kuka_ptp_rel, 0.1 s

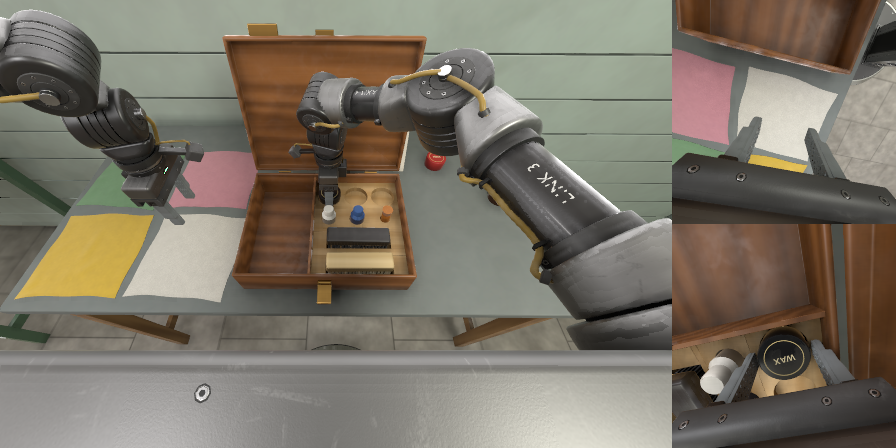R joints 92 -12 -119 54 -66 19 70, 588 19 75, 0 0 -100, 100 0 0, 71. L joints 119 47 -123 124 -70 10 73, 441 324 204, 1 0 -100, -100 1 -1, 58. Torso joints 752. Base. Head 0 57. Camera 120 0 634, 54 0 -84, 0 -100 0

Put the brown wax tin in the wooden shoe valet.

R: PTP_REL {A1 0.25, A2 0.05, A3 0.14, A4 0.16, A5 -0.17, A6 0.09, A7 0.04}
R: GRIP(78.6)
